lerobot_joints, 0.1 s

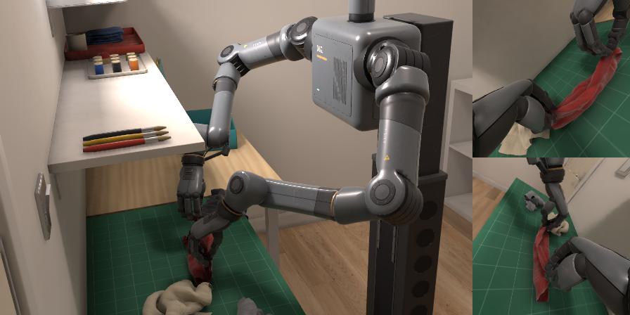R joints 48 62 -81 113 56 -31 10, 490 -97 877, -2 -2 -100, 49 87 -3, 0, tips 17 43 121, 24 57 124, 6 57 124, -13 52 121. L joints 21 42 -60 108 7 -56 58, 507 80 852, 1 -1 -100, -96 28 -1, 0, tips 17 -43 121, 24 -57 124, 6 -55 124, -13 -51 121. Torso joints 757. Base. Camera 732 1206 1581, -25 -89 -38, -95 29 -6
{"right_j1.pos": 47.8, "right_j2.pos": 62.3, "right_j3.pos": -81.2, "right_j4.pos": 113.3, "right_j5.pos": 55.5, "right_j6.pos": -31.0, "right_j7.pos": 10.1, "right_grip.pos": 0, "right_thumb_x.pos": 17.1, "right_thumb_y.pos": 43.4, "right_thumb_z.pos": 121.0, "right_index_x.pos": 24.4, "right_index_y.pos": 56.6, "right_index_z.pos": 123.9, "right_middle_x.pos": 5.6, "right_middle_y.pos": 57.2, "right_middle_z.pos": 124.0, "right_ring_x.pos": -13.0, "right_ring_y.pos": 52.3, "right_ring_z.pos": 120.9, "left_j1.pos": 20.7, "left_j2.pos": 42.3, "left_j3.pos": -60.3, "left_j4.pos": 108.1, "left_j5.pos": 7.4, "left_j6.pos": -56.4, "left_j7.pos": 58.0, "left_grip.pos": 0, "left_thumb_x.pos": 17.3, "left_thumb_y.pos": -43.5, "left_thumb_z.pos": 121.1, "left_index_x.pos": 24.4, "left_index_y.pos": -57.3, "left_index_z.pos": 124.4, "left_middle_x.pos": 5.6, "left_middle_y.pos": -55.1, "left_middle_z.pos": 123.5, "left_ring_x.pos": -12.9, "left_ring_y.pos": -51.3, "left_ring_z.pos": 121.0, "t1.pos": 756.6, "forward.pos": 0.0, "left.pos": 0.0, "turn_left.pos": 0.0}

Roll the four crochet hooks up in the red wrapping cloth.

{"right_j1.pos": 48.6, "right_j2.pos": 60.7, "right_j3.pos": -80.5, "right_j4.pos": 110.4, "right_j5.pos": 56.7, "right_j6.pos": -31.3, "right_j7.pos": 10.5, "right_grip.pos": 0, "right_thumb_x.pos": 19.2, "right_thumb_y.pos": 54.4, "right_thumb_z.pos": 116.6, "right_index_x.pos": 23.4, "right_index_y.pos": 47.7, "right_index_z.pos": 120.6, "right_middle_x.pos": 5.6, "right_middle_y.pos": 52.5, "right_middle_z.pos": 122.0, "right_ring_x.pos": -13.1, "right_ring_y.pos": 52.3, "right_ring_z.pos": 120.9, "left_j1.pos": 23.4, "left_j2.pos": 41.3, "left_j3.pos": -60.1, "left_j4.pos": 105.7, "left_j5.pos": 11.6, "left_j6.pos": -57.3, "left_j7.pos": 56.0, "left_grip.pos": 0, "left_thumb_x.pos": 19.2, "left_thumb_y.pos": -54.9, "left_thumb_z.pos": 116.4, "left_index_x.pos": 23.4, "left_index_y.pos": -46.4, "left_index_z.pos": 120.2, "left_middle_x.pos": 5.6, "left_middle_y.pos": -52.4, "left_middle_z.pos": 122.2, "left_ring_x.pos": -13.0, "left_ring_y.pos": -51.2, "left_ring_z.pos": 121.0, "t1.pos": 756.6, "forward.pos": 0.0, "left.pos": 0.0, "turn_left.pos": 0.0}
